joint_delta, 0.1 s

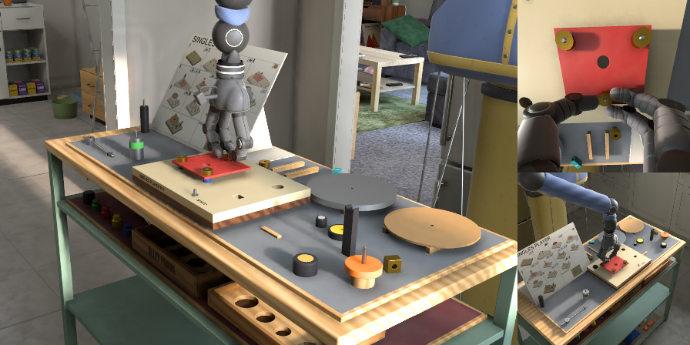R joints 103 37 -126 105 -61 3 -108, 739 -245 73, 0 -1 -100, -11 -99 1, 12, tips 0 -19 159, 15 18 160, -15 13 161. Torso joints 813. Base. Camera 1512 808 500, -60 -73 -33, -78 62 3

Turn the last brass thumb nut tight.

R481510532496475492732496t500504498i500496499m500498498 T499 B500500500
